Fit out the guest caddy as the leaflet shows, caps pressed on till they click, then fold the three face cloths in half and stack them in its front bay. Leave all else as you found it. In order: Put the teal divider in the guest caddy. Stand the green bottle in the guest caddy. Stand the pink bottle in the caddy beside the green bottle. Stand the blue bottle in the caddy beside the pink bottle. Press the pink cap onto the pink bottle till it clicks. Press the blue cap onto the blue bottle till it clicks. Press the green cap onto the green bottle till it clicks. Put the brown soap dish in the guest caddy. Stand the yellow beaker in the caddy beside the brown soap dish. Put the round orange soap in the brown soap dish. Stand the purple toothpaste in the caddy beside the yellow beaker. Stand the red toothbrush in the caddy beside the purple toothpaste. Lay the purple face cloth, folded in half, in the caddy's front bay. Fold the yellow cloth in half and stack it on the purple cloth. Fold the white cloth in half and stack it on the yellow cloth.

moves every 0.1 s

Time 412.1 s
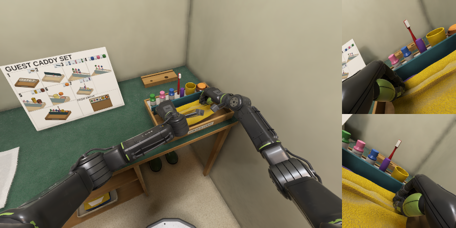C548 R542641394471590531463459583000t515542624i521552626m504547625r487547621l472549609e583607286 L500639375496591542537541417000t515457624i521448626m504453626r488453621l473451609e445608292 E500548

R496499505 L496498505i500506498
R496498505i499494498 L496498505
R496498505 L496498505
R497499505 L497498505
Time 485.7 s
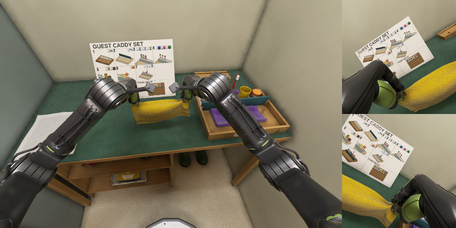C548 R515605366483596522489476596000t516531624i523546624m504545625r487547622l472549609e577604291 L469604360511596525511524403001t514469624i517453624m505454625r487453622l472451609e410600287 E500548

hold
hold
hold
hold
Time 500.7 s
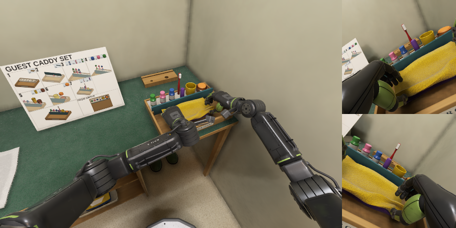C548 R549636380473592528462462585030t515524624i521569626m504569625r488570622l473572609e594609276 L507636362498592540538538415030t515476624i521431625m504431625r487430622l472428609e448611288 E500548

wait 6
R499497499 L499498499
R499495499 L499495499
R499493499 L499493499
R499492499500499501500 L499492499
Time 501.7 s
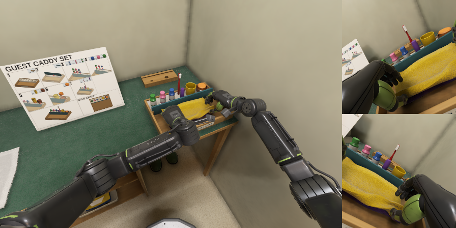C548 R549635380472592529462462584030t515524624i521569626m504569625r488570622l473572609e594609276 L507634362498592540538538415030t515476624i521431625m504431625r487430622l472428609e448611289 E500548

R500492499 L499492499
R500492498 L500492499
R499489498499500500500 L500490498499500500500
R499484498499500499500 L500485498e501493506
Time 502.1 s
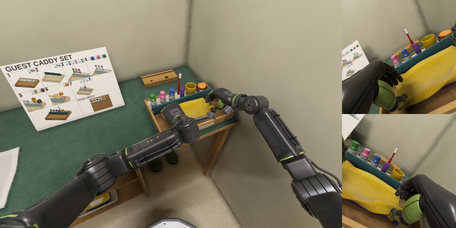C548 R549631380471592527462463585030t515524624i521569626m504569625r488570622l473572609e595608276 L507630361498592539538537415030t515476624i521431625m504431625r487430622l472428609e448610290 E500548

R498480498499500499500 L499481498499500500500
R498479497498500499500 L499480498498500499500
R499481496 L500481498
R499484497499500499500 L500484498
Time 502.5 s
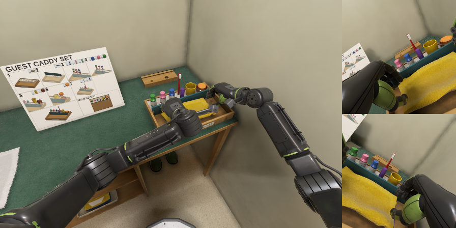C548 R549624379473593526461465585030t515524624i521569626m504569625r488570622l473572609e596605278 L508623361499593537538535414030t515476624i521431625m504431625r487430622l472428609e449608292 E500548

R499489498 L499490498499500500500
hold
R499498499 L499498499
hold
hold
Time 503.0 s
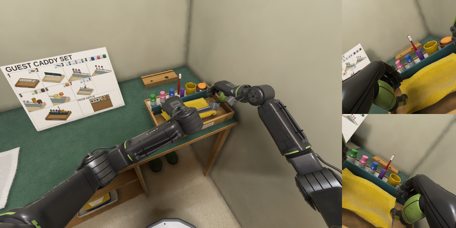C548 R549622379473593525461466585030t515524624i521569626m504569625r488570622l473572609e597604279 L508621361499593537538534414030t515476624i521431625m504431625r487430622l472428609e449607293 E500548

R498498496499502500500t500492500i500508500m500508500r500508500l500507500 L495498499t500513500i500487500m500487500r500489500l500487500
R497497491498504500500 L489498498499502500500t500525500i500475500m500477500r500478500l499477498
R496497484497506500500l500507500 L480498497498504499500t500528500i500473500m500472500r500478501l499475496
R495496478496509499500 L472498497498506499500r500483500l501484496
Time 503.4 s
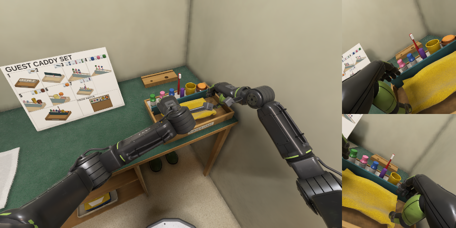C548 R548621375475594524467469589045t515517624i521577626m504577625r488578622l473579609e597605277 L502621360501594535535533412080t515501624i521405626m504406625r487409623l471404607e444608292 E500548

R494495474495511499500 L463498496497508499500t500509500i500492500r500489499e459501495
R493495473495512499500 L458498495496509499500e452498493
R493496472495512499500 L456497495496509499500e451496490
R494495472494512499500 L456496496496509499500
